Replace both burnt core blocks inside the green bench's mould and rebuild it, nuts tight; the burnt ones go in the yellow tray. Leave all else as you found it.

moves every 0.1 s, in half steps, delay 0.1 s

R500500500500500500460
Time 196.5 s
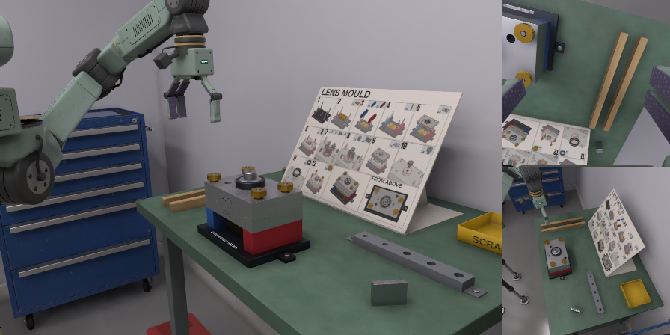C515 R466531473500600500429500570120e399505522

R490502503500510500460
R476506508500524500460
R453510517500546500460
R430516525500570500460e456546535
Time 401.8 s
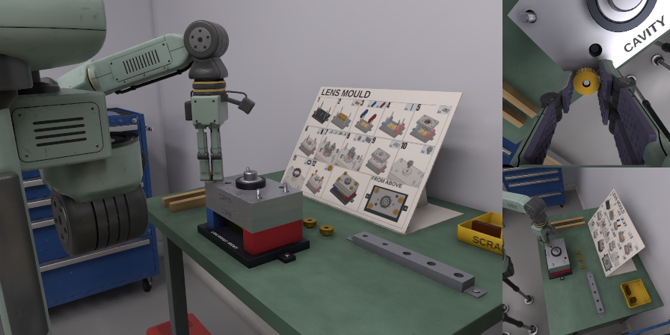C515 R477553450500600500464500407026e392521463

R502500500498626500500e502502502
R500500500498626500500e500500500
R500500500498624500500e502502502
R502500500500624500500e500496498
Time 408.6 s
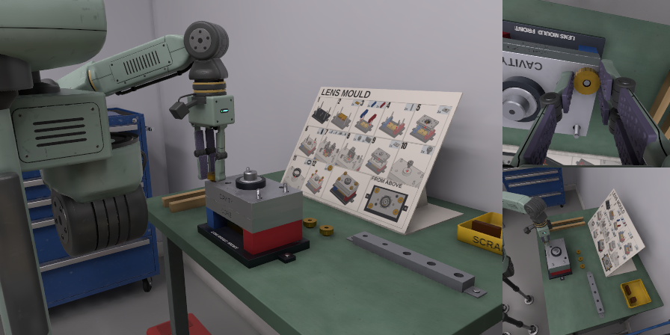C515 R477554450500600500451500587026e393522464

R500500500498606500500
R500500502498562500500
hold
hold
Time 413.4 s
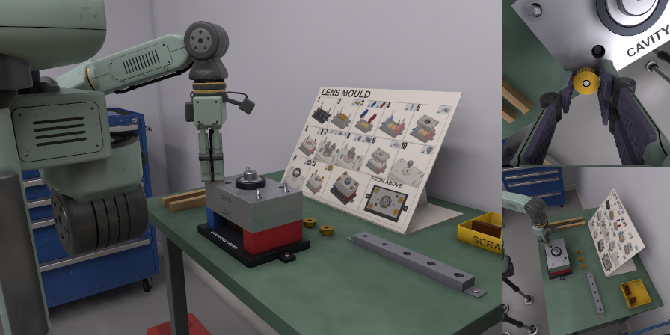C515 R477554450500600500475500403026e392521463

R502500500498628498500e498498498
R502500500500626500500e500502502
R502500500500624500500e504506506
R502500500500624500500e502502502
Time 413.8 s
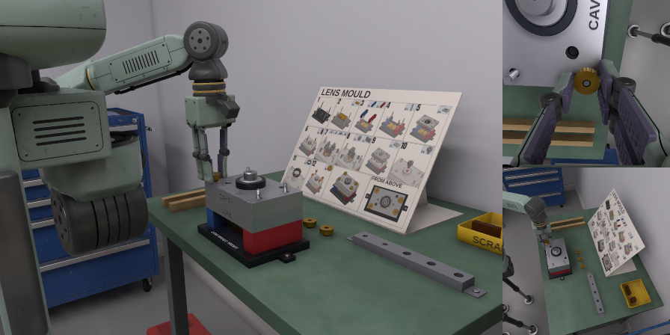C515 R477554450500600500409500459026e392522463

R500500500498628500500e500502502
R500500500498622500500e500498498
R500500500500624500500e500500500
R502500500500624500500e500498500
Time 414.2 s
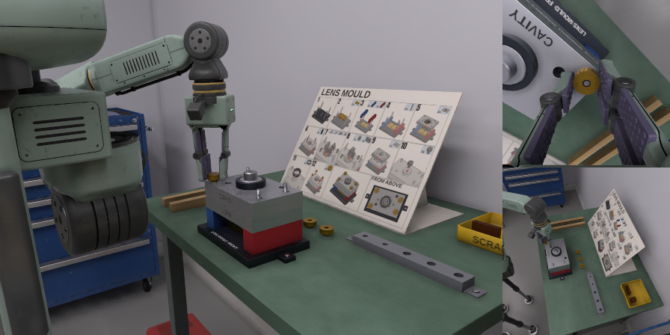C515 R477554450500600500412500548026e392522463

R502500500500622500500e500502502
R502500500500622500500e507514512
R500500500498622500500e520542531
R502500500498584500500
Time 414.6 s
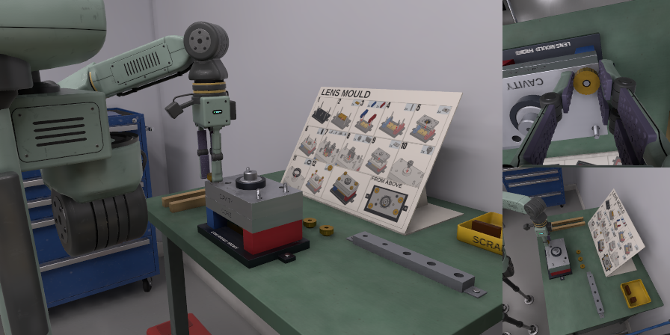C515 R477554450500600500481500598026e394525466

R502500500500538500500
R502500500500508498500
hold
R502500500500500498510
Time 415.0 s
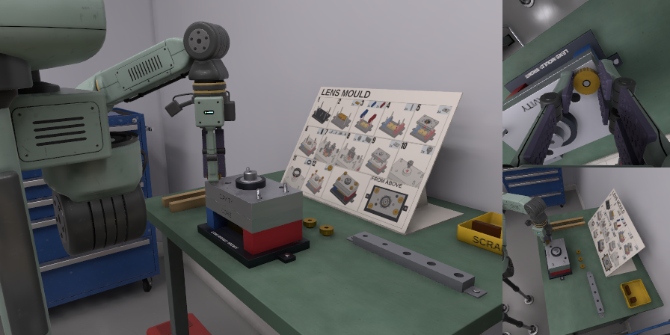C515 R477554450500600500498500600026e396528468

R502500500500500500508
hold
hold
R498500500500496498500
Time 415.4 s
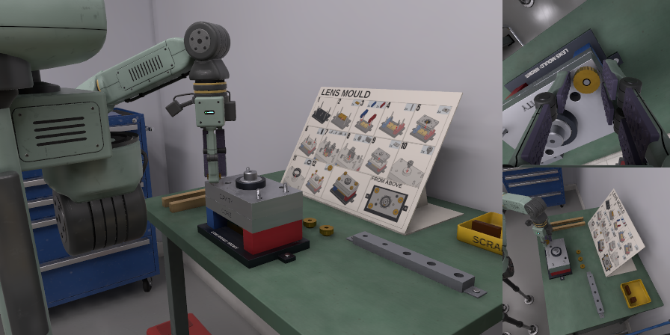C515 R477554450499600500498500600034e396528468

R500500500500462498500e483476481
R500500500500418500500
R498498500500392502500e466426444
R500500500500386500500e475444456
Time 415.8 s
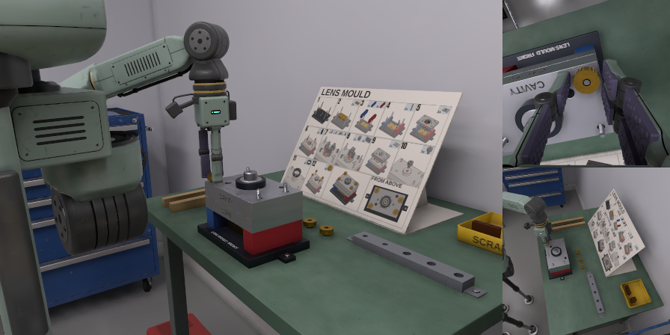C515 R477554450499600500452500587034e392519462

R500500502500384500500e489478481
R500500500500384500500e493490490
R500500500500384500500e496496494
R500498500502384500500e498502500
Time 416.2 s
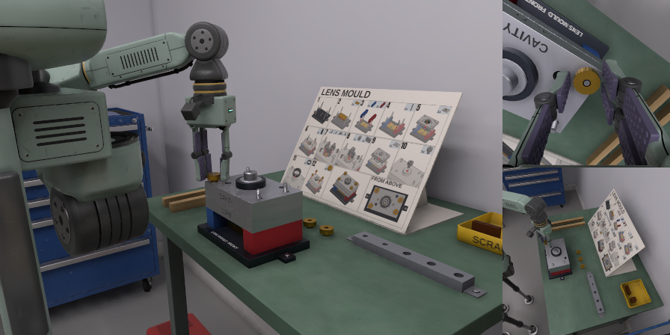C515 R477554450500600500402500522034e390515458

R500500500502386500500e500508506
R500500500500384500500e500504502
R500500500500384500500e498496496
R500500500500384500500e498496496
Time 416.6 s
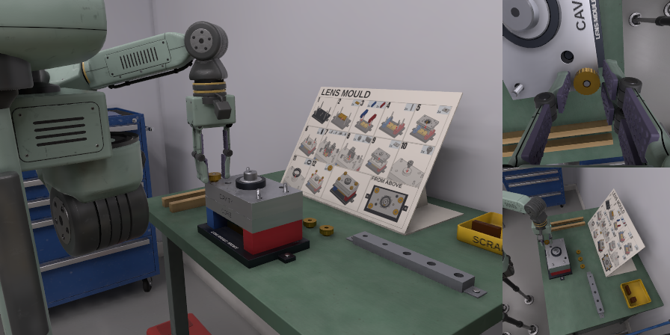C515 R477554450500600500418500443034e390515458

R500500500500382500500e500500500
R500500500500384500500e500506504
R500500500502384500500e500504502
R500500500502382500500e500498498
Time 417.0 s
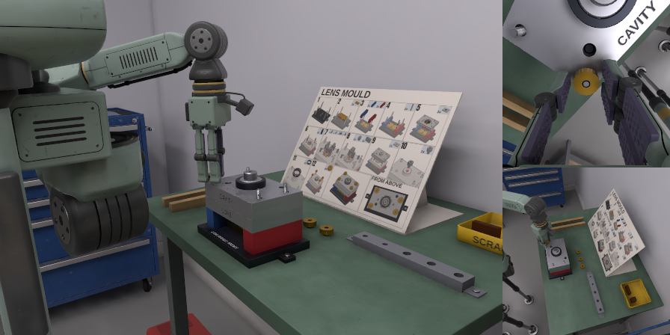C515 R477554450500600500489500401034e390516459

R500500500500386500500e500498498
R500500500500384500500e500502502
R500500500500386500500e502504504
R500500500500386500500e500500500
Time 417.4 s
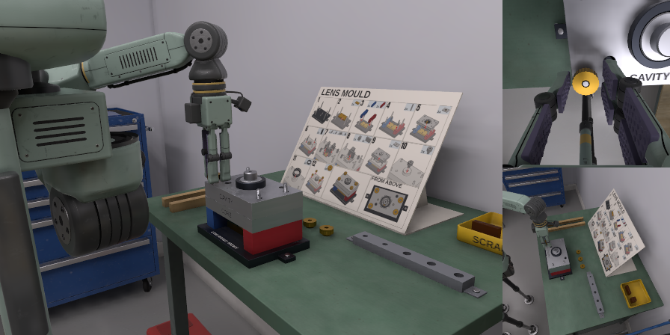C515 R477554450500600500566500425034e390516459

R500500500500386500500e500496496
R500500500500386500500e500498498
R500500500500386500500e502502502
R500500500500382500500e502504504
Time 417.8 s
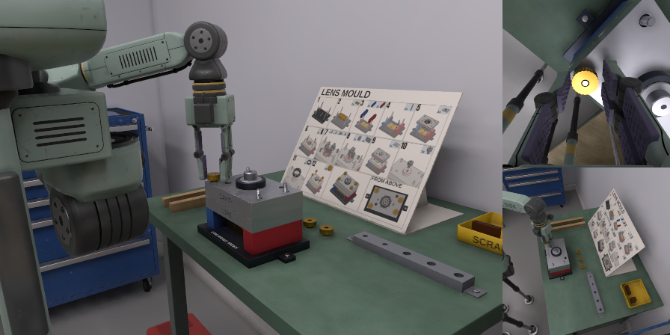C515 R477554450500600500600500498034e390515458

R500500500500384502500e502502504
R500500500500386502466e500492496
R500500500500424500500
R500500500500468500500e496494494
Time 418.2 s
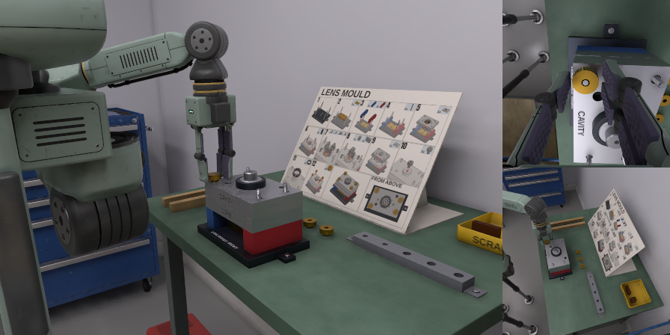C515 R477554450500600500575500566031e389514457

hold
hold
hold
hold
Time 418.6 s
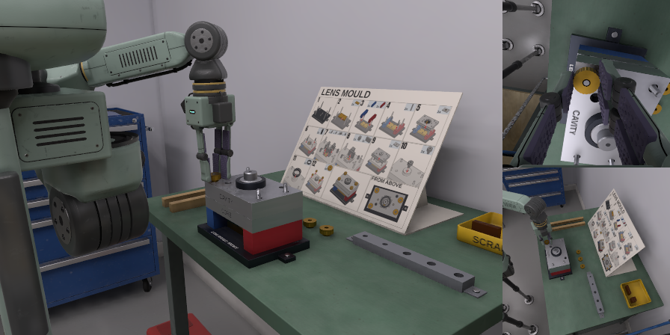C515 R477554450500600500573500568026e389514457

hold
hold
hold
R500500502500550500500
R500500502500598500500e517548539
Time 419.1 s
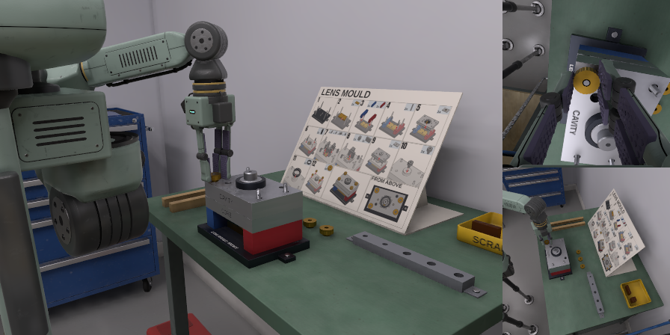C515 R477554450500600500575500566026e390516459

R502500502500620498500e514536527
R502500502500624498500e504508506
R502500502500622498500e500504502
R502500502500622498500e498498498
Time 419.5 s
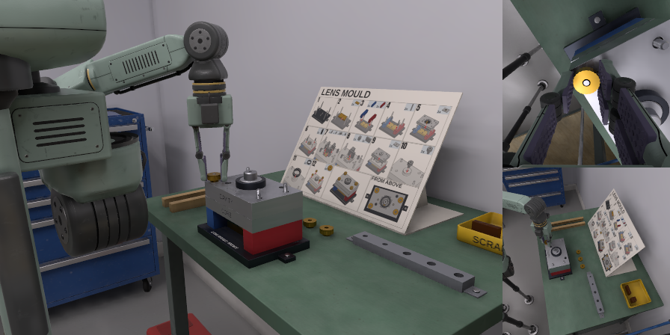C515 R477554450500600500599500487026e392521463

R502500502500624498500e500502500
R502500500500624498500e498496496
R502500500498626498500e500502500
R502500500498622500500e502504504
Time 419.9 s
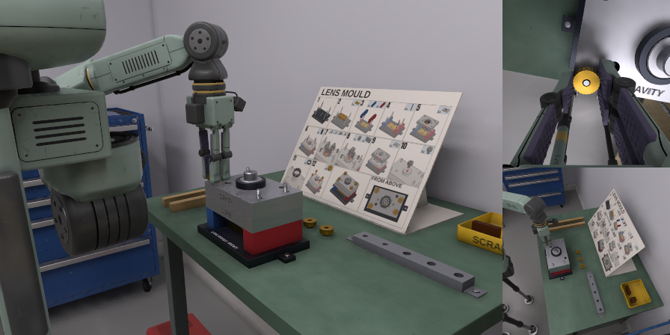C515 R476554450500600500552501415026e392520462

R502500500498624500500e500502502
R502500500498622498500e500502500
R502500500498624498500e498498496
R502500500498626498500e500502500
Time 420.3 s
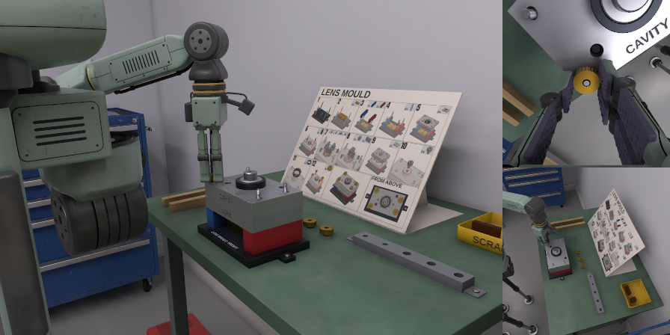C515 R477554450500600501467500405026e392521463

R502500500498624500500e500496498
R502500500498624500500e502500502
R502500500498622500500e504506506
R502500500498624500500e502502502
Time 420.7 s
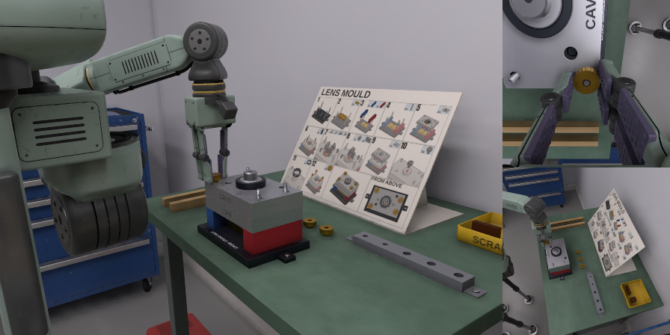C515 R477554450500600500406500466026e392521463

R502500500498622500500e502498500
R502500500500618500500e500498500
R500500500500596500500e496492494
R500500500500570500500e500500500
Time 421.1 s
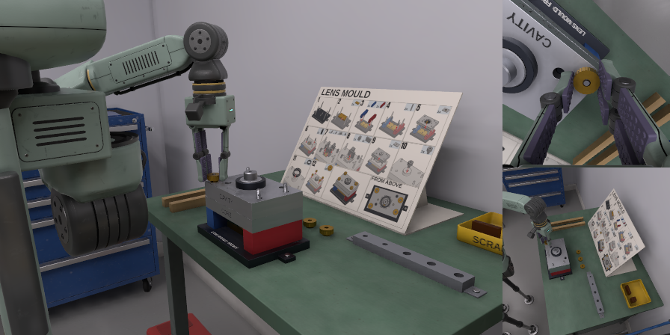C515 R477554450500600500413500549026e392521463

R500500500500560500500e504508506
R500500500500558500500e502502502
R500500500500556500500
R500500500500556500500e504506506
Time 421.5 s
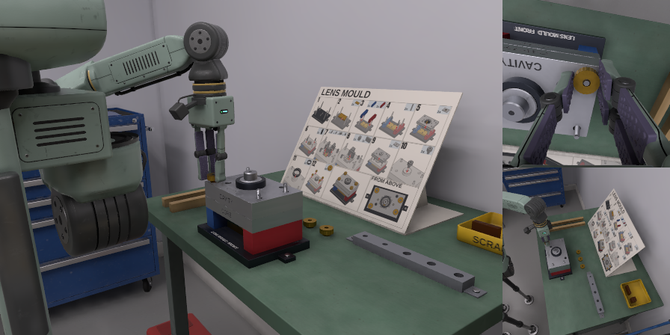C515 R477554450500600500441500581026e392522464

R500500500500556500500e502502502
R500500500500558500500e507510508
R500500500500558500500
R502500500500552500500
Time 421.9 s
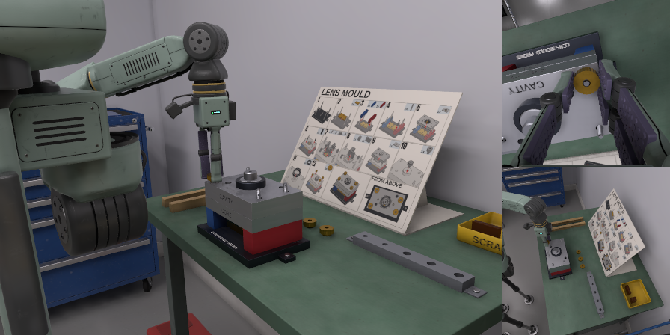C515 R477554450500600500477500597026e394525466

R502500500500536500500
hold
hold
hold
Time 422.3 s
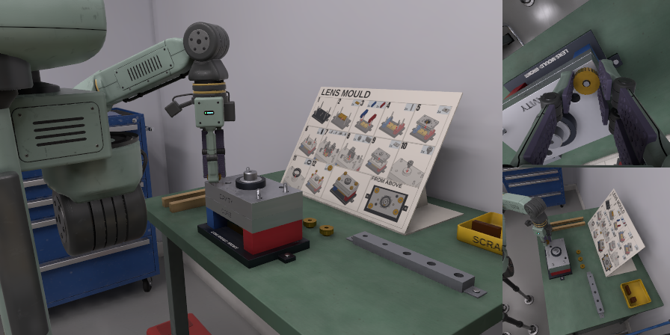C515 R477554450500600500497500600026e396528468

R502500500500502500514
hold
hold
hold
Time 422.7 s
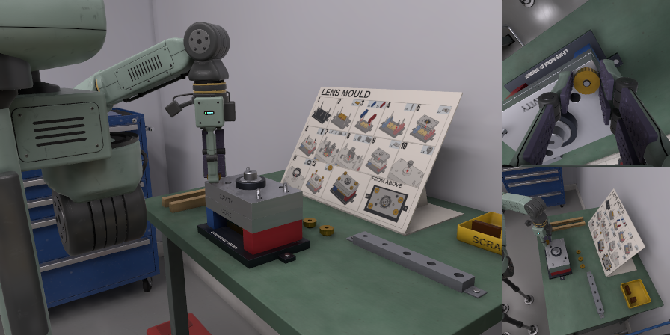C515 R477554450499600500498500600036e396528468

hold
hold
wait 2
R500482500500496498504
R504462502500488498500e501470490
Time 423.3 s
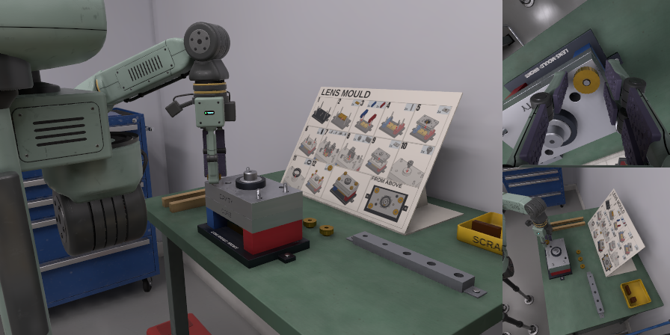C515 R477554450500600500498500600040e396528468

R526456502500462500500e513434481
R554464504500434502500e535418483
R585478506500414500500e573442509
R609490508500406500500e600464529
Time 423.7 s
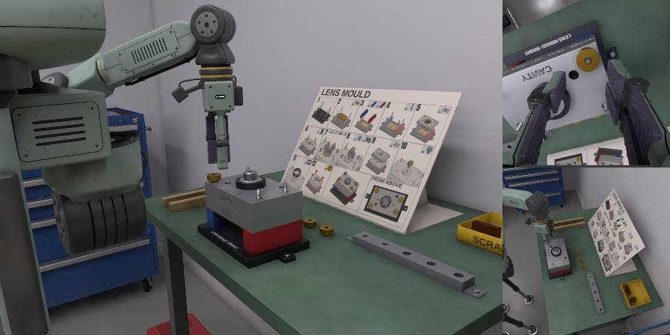C515 R485546450499600500464500593044e404514466

R617500510500404500500e610472528
R619504509502402500500e608472518
R611516508502400498500e604494521
R597532507502400498500e590510520
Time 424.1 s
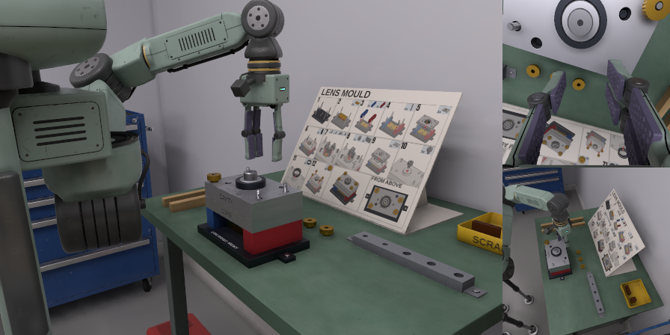C515 R509545452499600500412499548044e427509471

R573562507502400498500e562528522
R550586504502402498500e540538521
R530594502502414498500e520542521
R518588501502426498500e509530513
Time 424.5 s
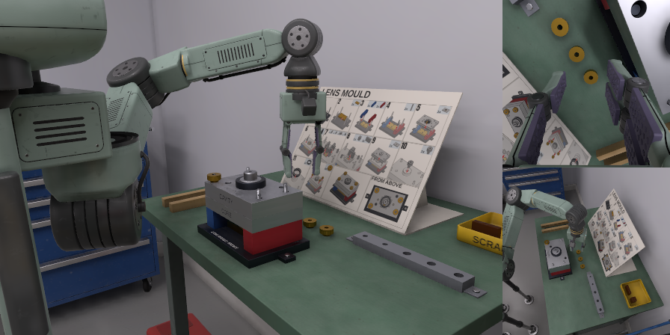C515 R523559453499600500402499479044e437516475

R510566499502446498500
R506542500500464498500
R502520500500484498500
hold
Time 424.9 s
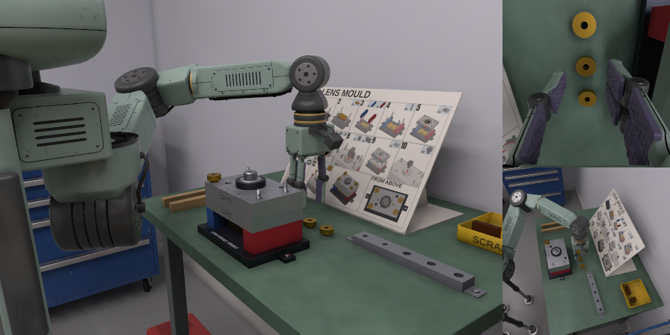C515 R525571453500600500415500447044e438518476

R500500500500500500500
hold
R502502500
R500514500
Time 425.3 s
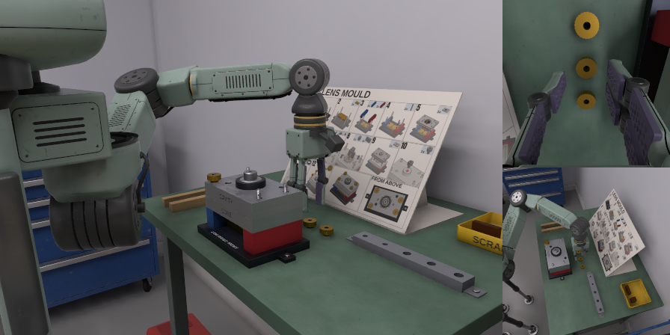C515 R525572453500600500416500446044e438518476

R500526500
R500534500
R500536498
R498534498
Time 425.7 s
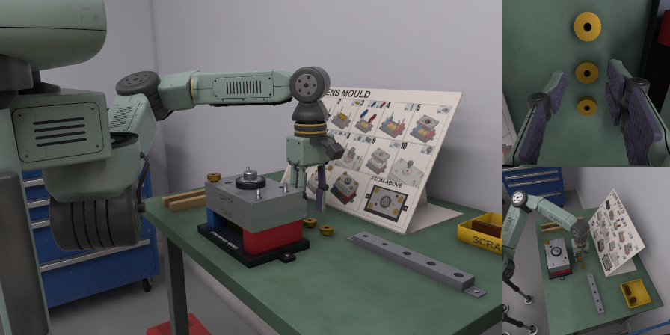C515 R525577453500600500416500446044e438520477

R498526500
hold
hold
R502500500
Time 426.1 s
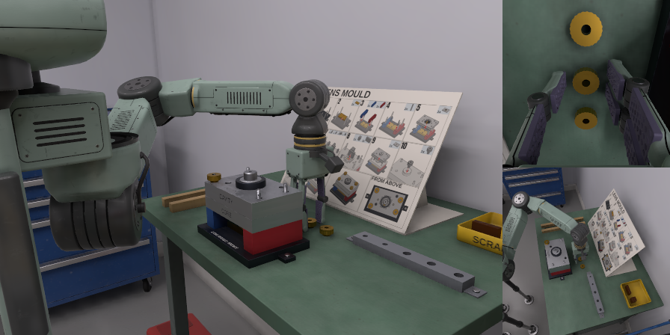C515 R525581453500600500416500446044e438522478

R500500500500500500477
R500500500
hold
hold
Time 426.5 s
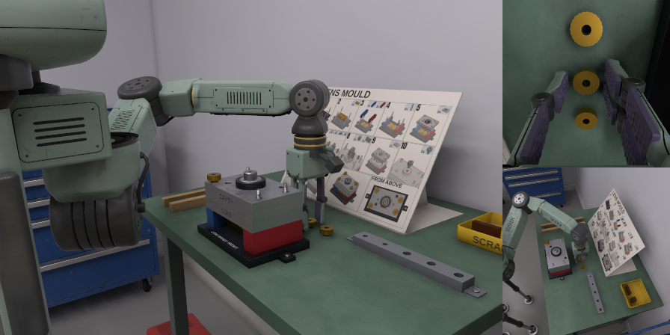C515 R525581453500600500416500446031e438522478

hold
hold
hold
hold
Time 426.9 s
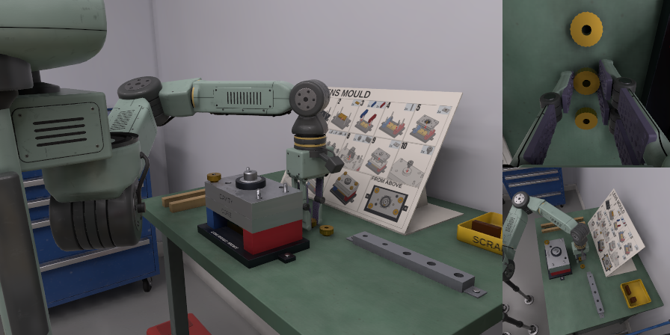C515 R525581453500600500416500446026e438522478

R500500500500500500492
hold
hold
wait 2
R500480500500494500500
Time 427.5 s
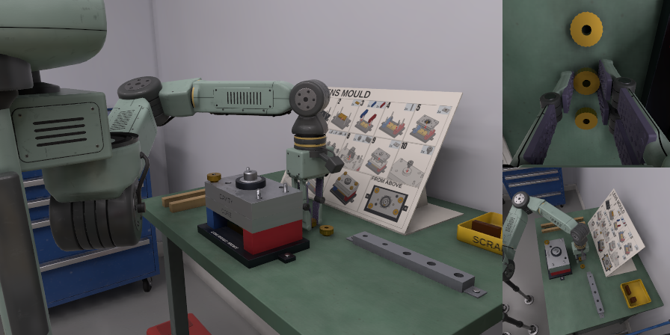C515 R525581453500600500416500446026e438522478

R500458498500482500500e500498500
R495444492500448500500e500490496
R493442486500414500500e500484494
R491440485502396500500e497472488
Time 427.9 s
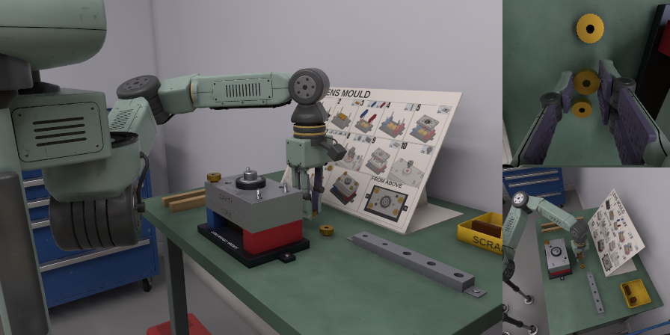C515 R524573452500600500432500426026e437519477

R491440485500392502500e499478492
R491442485500390500500e499476490
R493442484500388500500e499474488
R491444483500388500500e503484492
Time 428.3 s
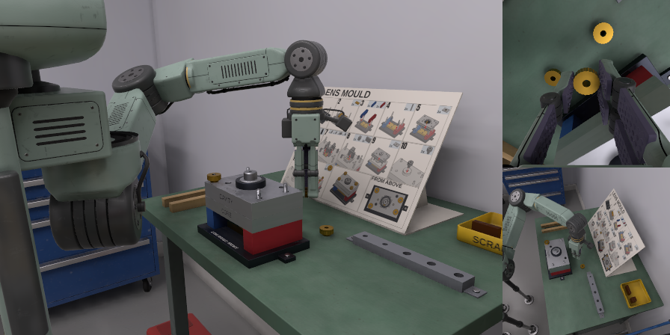C515 R522560449501600500504500400026e437514475

R489446481500388500500e499478488
R486452479500388502500e497474486
R486458475500390502500e499480490
R482466469500388500500e497486492
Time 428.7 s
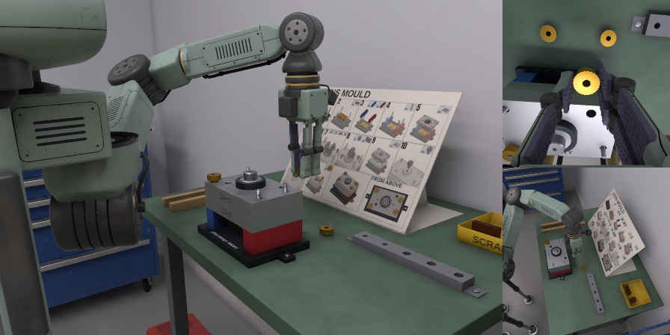C515 R520550445500600500575500434026e437510472

R479478463500390500500e496494496
R475486456500388500500e492492495
R472494452498388500500e489488493
R472500452498392500500e489488493
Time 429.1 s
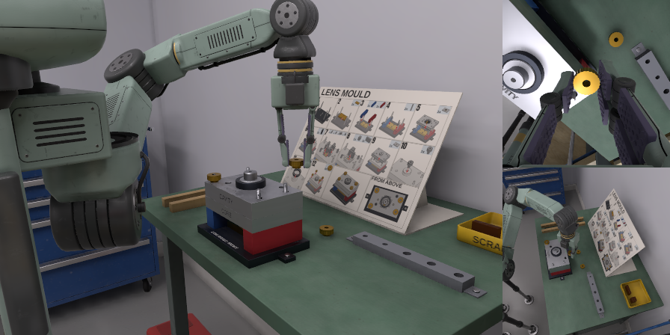C515 R515545436500600501600499508026e435507471

R475504456498398500500e483476483
R484514471500424502500e481474481
R491522487500452502500
R498518496498478500500
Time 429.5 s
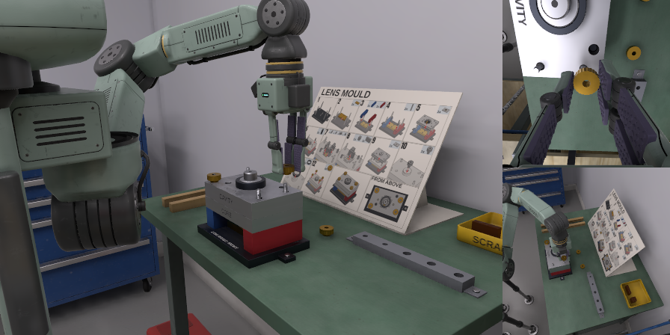C515 R511547429500600501576500565026e431503468

hold
hold
hold
hold
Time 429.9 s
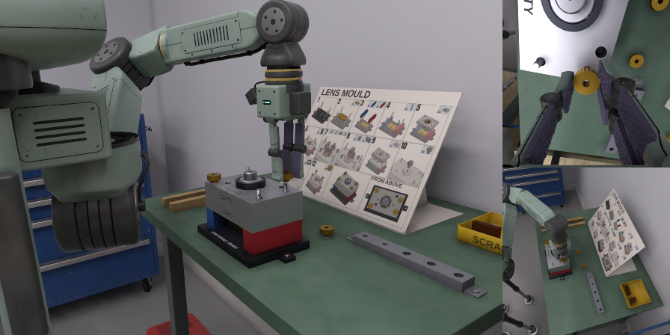C515 R511549429500600500572500569026e431503468

R500504502500498500500
R500508500500494500500
R500510500
R500510500
R500510500
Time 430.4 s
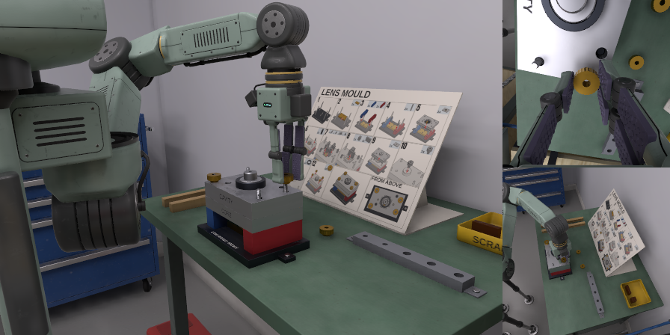C515 R511550429500600500570500571026e430503468

R500510500
R500510500
R500508500
hold
